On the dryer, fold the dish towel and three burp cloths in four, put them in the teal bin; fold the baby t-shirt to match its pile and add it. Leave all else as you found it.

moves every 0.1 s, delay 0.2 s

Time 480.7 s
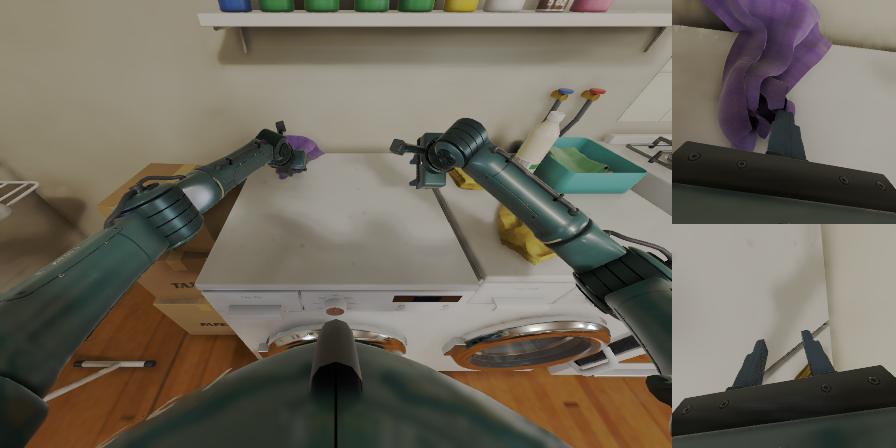C544 R548582375501571571501429571045e597570287 L464602416513573568598500481000e432556308 E500545

L500504499
hold
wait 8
L500503500
hold
hold
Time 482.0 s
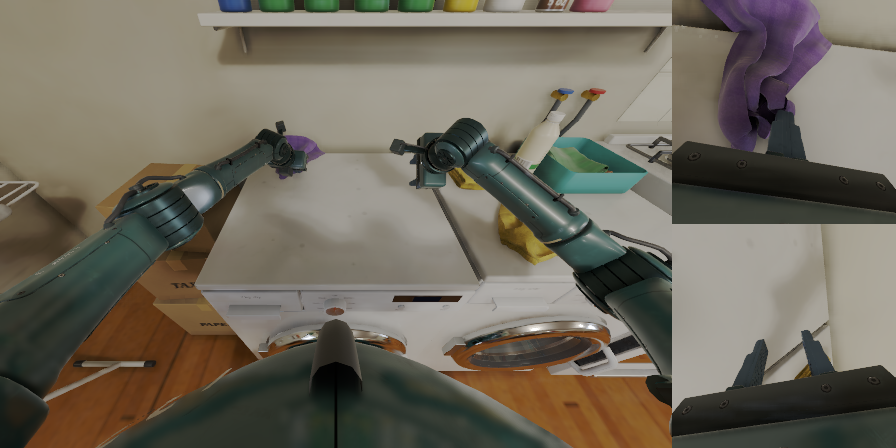C544 R548582375501571571501429571045e597570287 L464602416513573568598500481000e432556308 E500545

L500504499
hold
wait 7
L500503500
hold
hold
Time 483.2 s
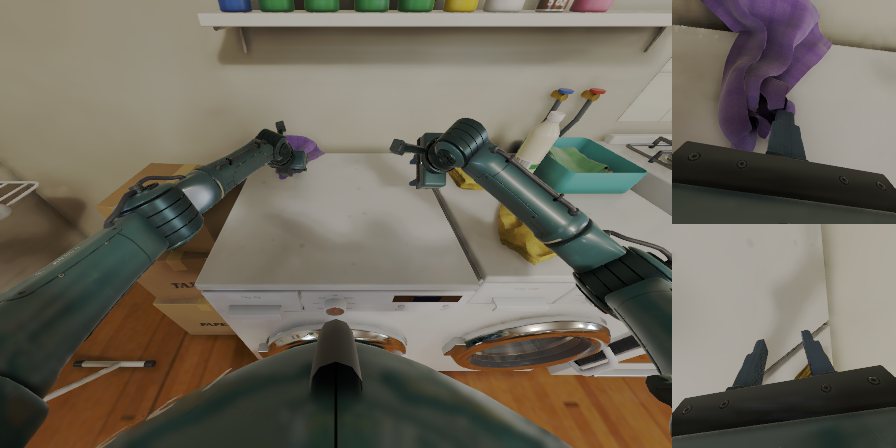C544 R548582375501571571501429571045e597570287 L464602416513573568598500481000e432556308 E500545

L500504499
hold
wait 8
L500503500
hold
hold
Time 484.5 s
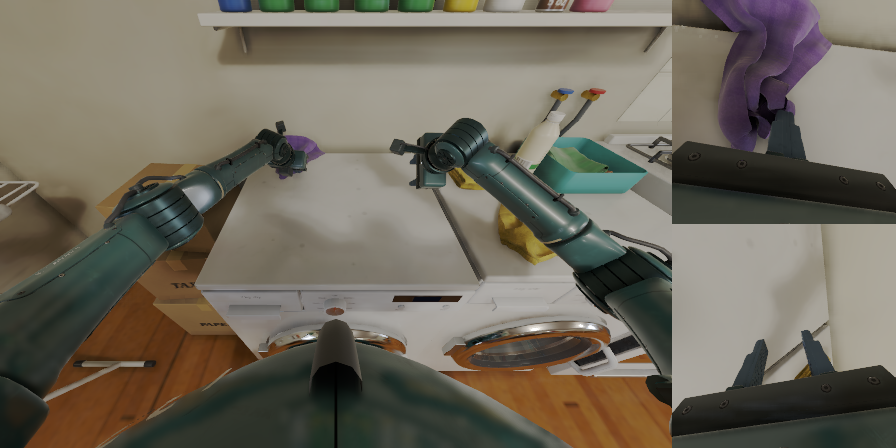C544 R548582375501571571501429571045e597570287 L464602416513573568598500481000e432556308 E500545

L500504499
hold
hold
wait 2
L500501498499500500513
L500498496499500500533
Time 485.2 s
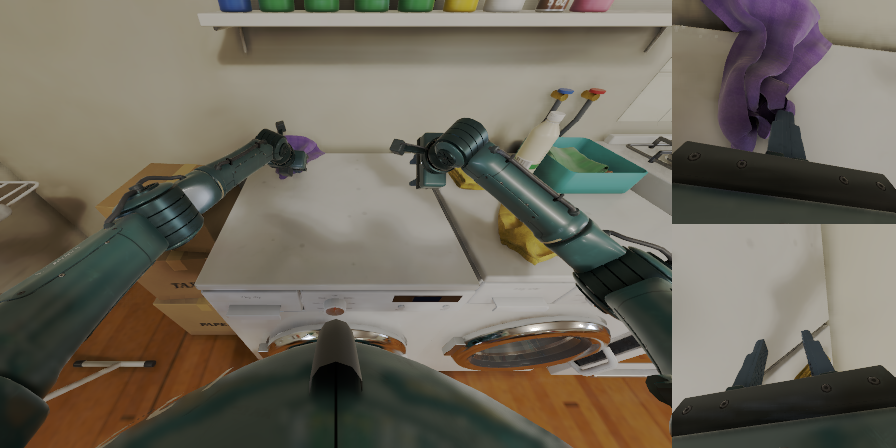C544 R548582375501571571501429571045e597570287 L464602416513573568598500481000e432556308 E500545

L499494495
L499491495499500500536
L499491495
L500493496
hold
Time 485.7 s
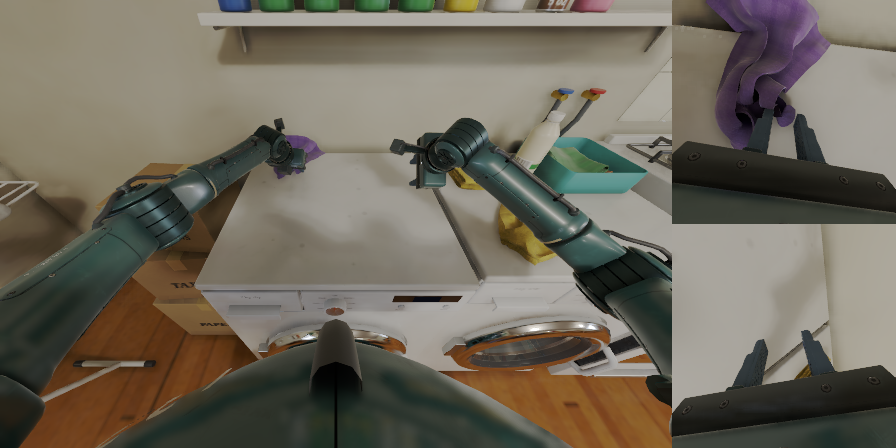C544 R548582375501571570501429571045e597570287 L464599414513573567598500481032e429556308 E500545

L500499499
hold
L500500500
L499500500
L496497497
L492495494
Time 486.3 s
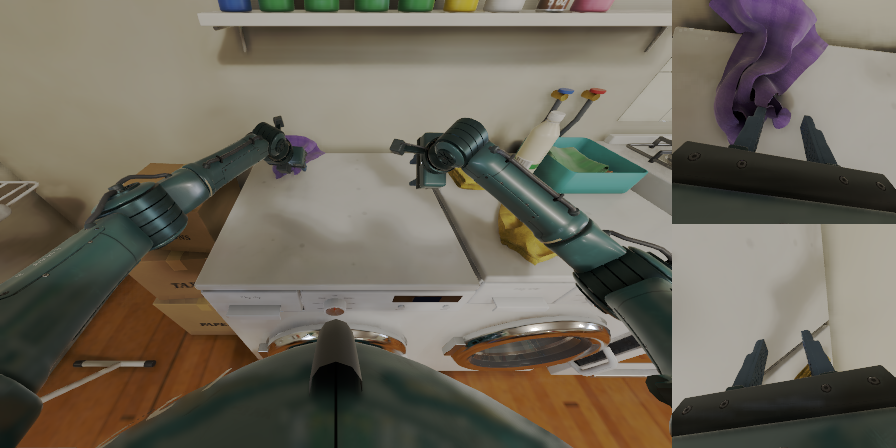C544 R548582375501571571501429571045e597570287 L464598413513574567598500481045e426555308 E500545

L488494491
L487494490
L488494491
L490494493
L495496496
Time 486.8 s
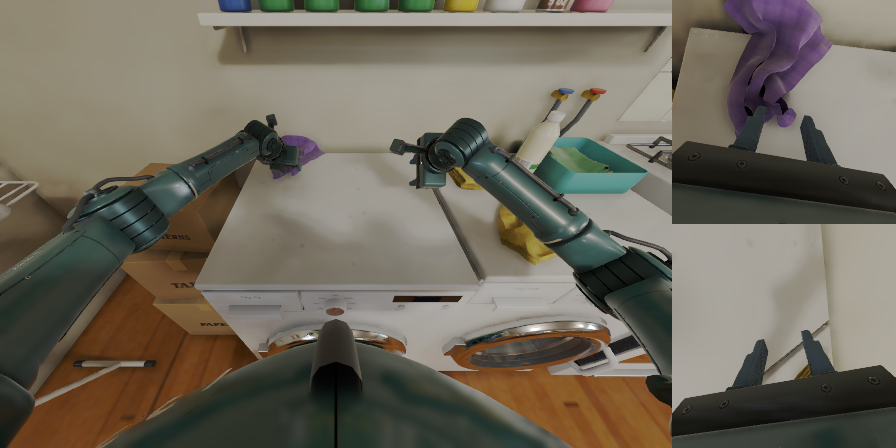C544 R548582375501571571501429571045e597570287 L459595410513574567598500481045e419556306 E500545

L498499498
hold
hold
L498502503500503500496
L496503507500506500490
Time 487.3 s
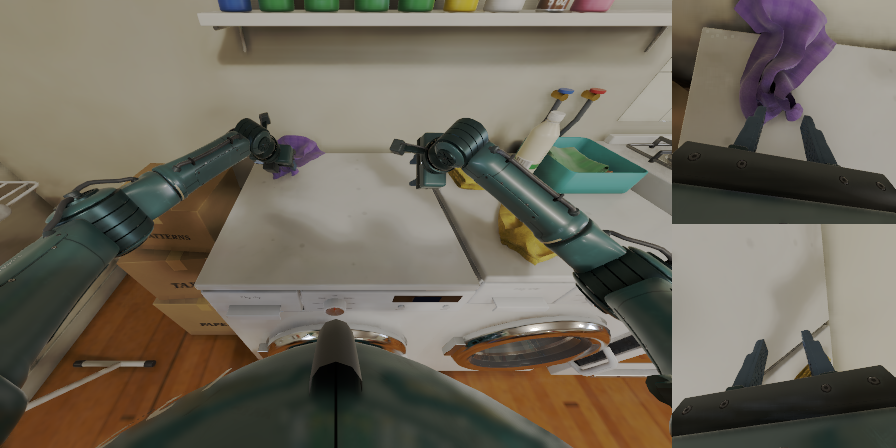C544 R548582375501571570501430571045e597570287 L456594408513574567598500481045e414556305 E500545

L493505509500508500500
L493505510500510500496
L492505509500509501500
L494504508500507501500
L497502504500504500500
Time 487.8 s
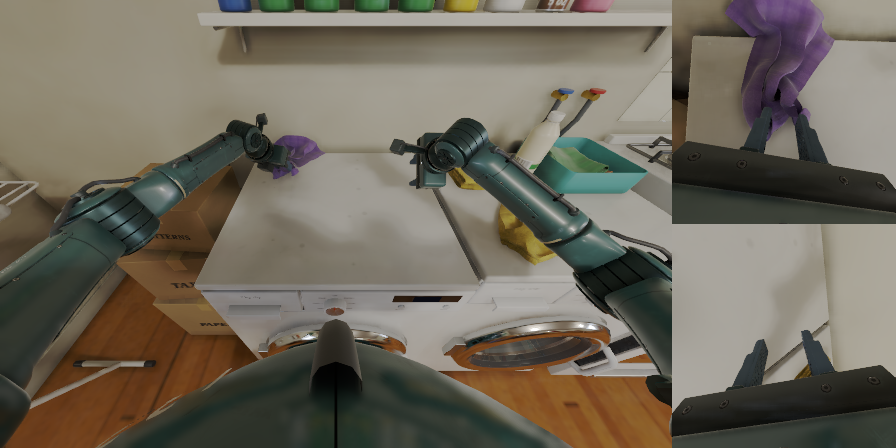C544 R548582375501571571501429571045e597570287 L454596411520574565596500471031e416556305 E500545

hold
hold
L500501500
hold
L500503502
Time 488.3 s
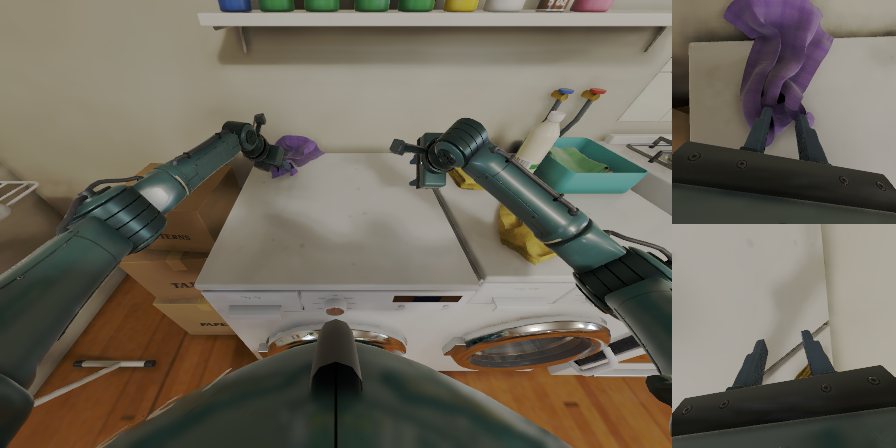C544 R548582375501571571501429571045e597570287 L452596413524574563593500464031e419556306 E500545

L501505503
L502507505499500500500
L501508506
L501507505500500500497
L500507503500499500500
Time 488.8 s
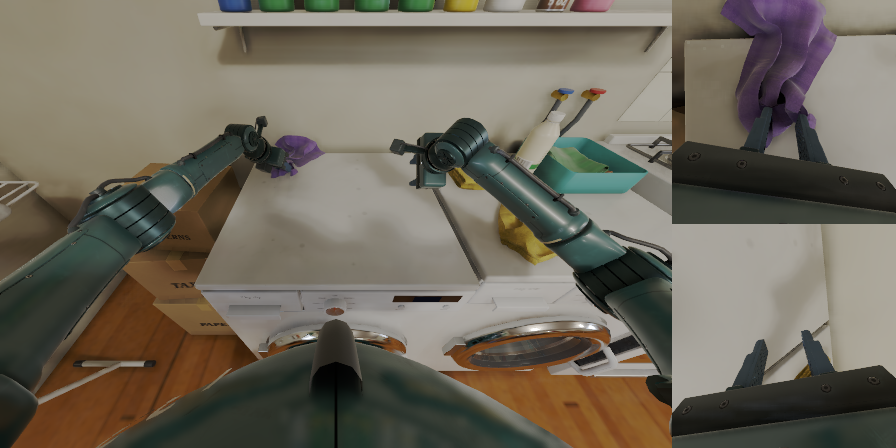C544 R548582375501571571501429571045e597570287 L453599415524574562593500464031e422556307 E500545

L500505502
hold
hold
hold
hold
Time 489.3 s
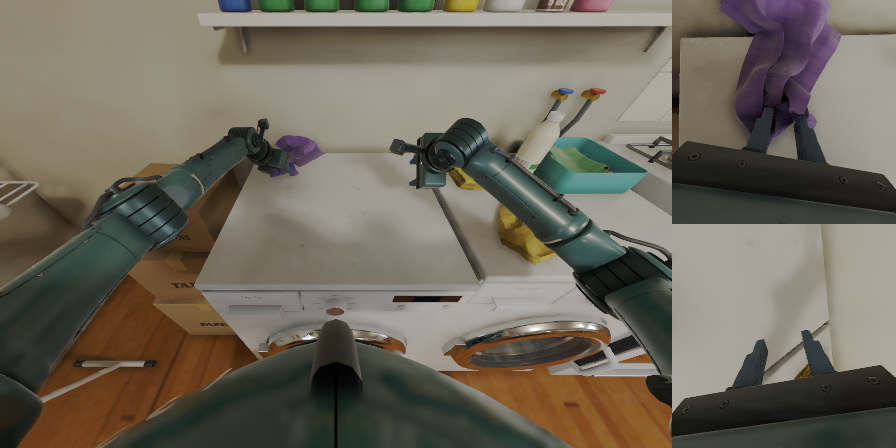C544 R548582375501571571501429571045e597570287 L453601416523574563594500465029e426555308 E500545

L500501500500500500503
hold
hold
L500501500500500500497
hold
L500501500499500500493
L500500501
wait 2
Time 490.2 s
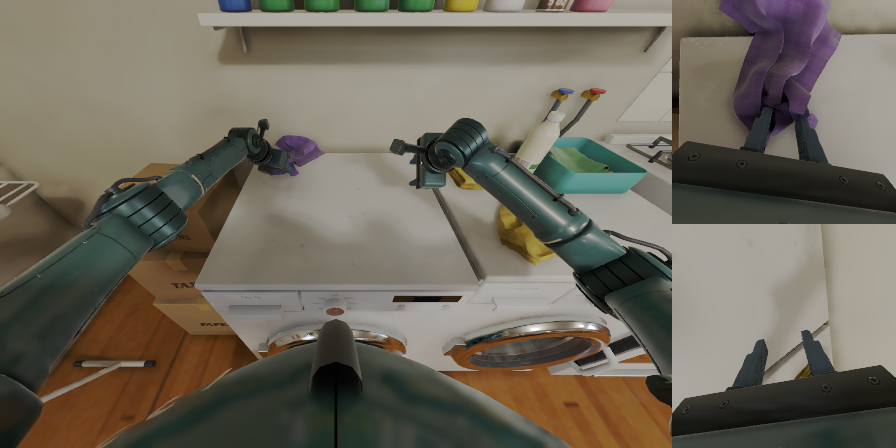C544 R548582375501571571501429571045e597570287 L453601416523574563594500465031e427555308 E500545

hold
hold
L500501500500500500497
hold
hold
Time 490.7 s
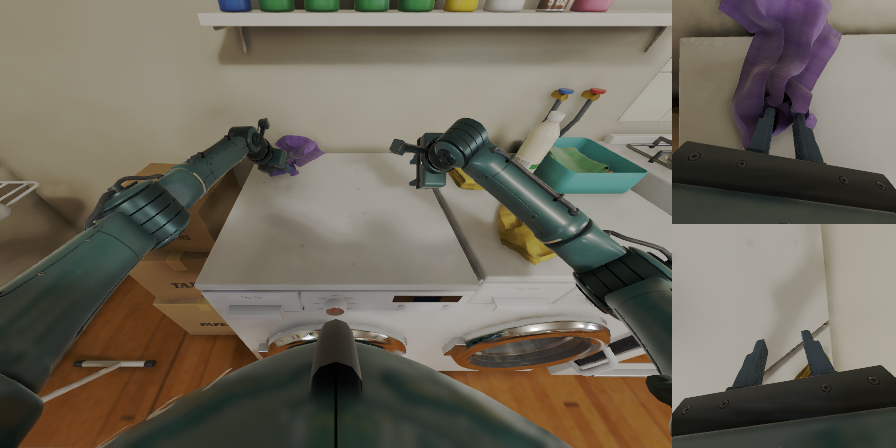C544 R548582375501571571501429571045e597570287 L453601416523575562594500465025e427555308 E500545

hold
L500500501500500500494
hold
hold
L501501500
L501501500500501500496
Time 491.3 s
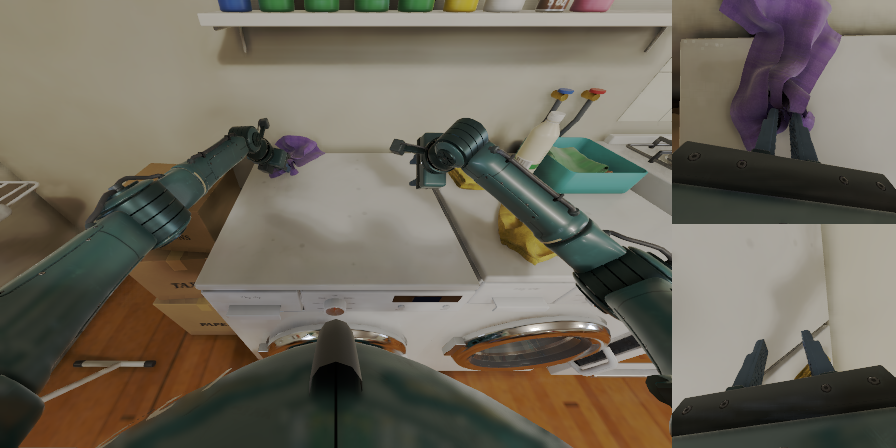C544 R548582375501571571501429571045e597570287 L453601416523575562594500465016e428555308 E500545

hold
L500501501500500500500
hold
L500501500500500500494
L500501500500500500494
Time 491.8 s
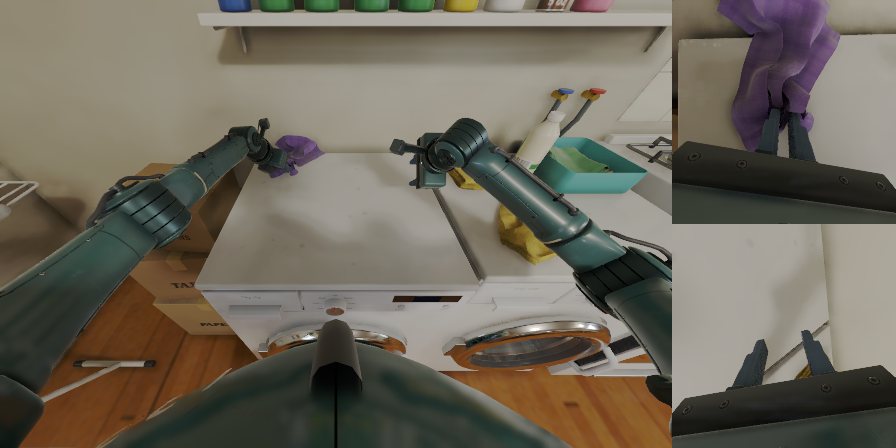C544 R548582375501571571501429571045e597570287 L453601416524575562593500464013e428555308 E500545

hold
hold
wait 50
R500498500 L500499500
R500493500e500492500 L500493500e500490500
R500484500e500484500 L500484500e500481500
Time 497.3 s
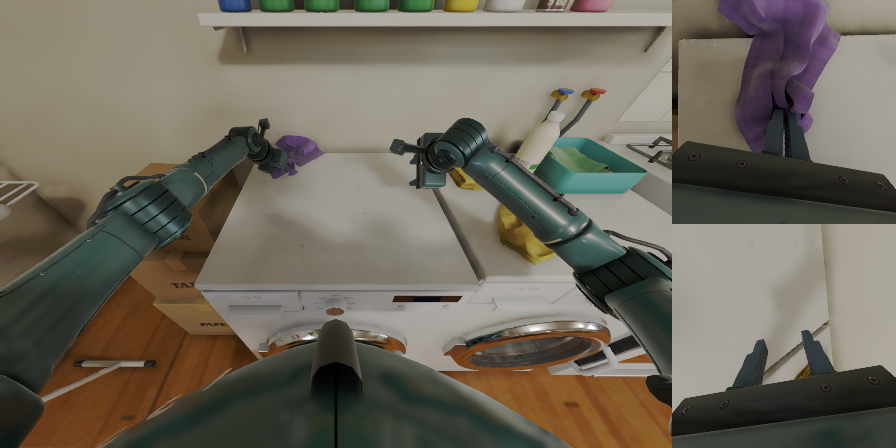C544 R548582375501571570501429571045e597570287 L453601416524574563594500465005e428555308 E500545

R500477500e499478500 L500475500e500476500
R500473500e499476501 L500472500500500500495e498476500
R500474500e500476501 L500474500e498477500
R500477500e500478501 L500477500e499478500
R500480500e500479500 L500479500e500479500
